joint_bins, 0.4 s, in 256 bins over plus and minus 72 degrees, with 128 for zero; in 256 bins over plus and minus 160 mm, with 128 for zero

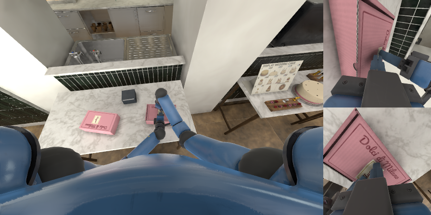R joints -27 21 79 -2 -97 -31, 523 3 92, 5 0 -100, 85 -53 5, 0. L joints -45 -11 100 -47 -51 150, 471 6 101, 85 -3 -53, 53 -2 85, 0. Torso joints 757. Base. Head 0 60. Camera 95 0 866, 50 0 -87, 0 -100 0

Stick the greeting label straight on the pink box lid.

128 128 128 128 128 128 1 128 128 128 128 128 128 0 128 128 128 128 128 128
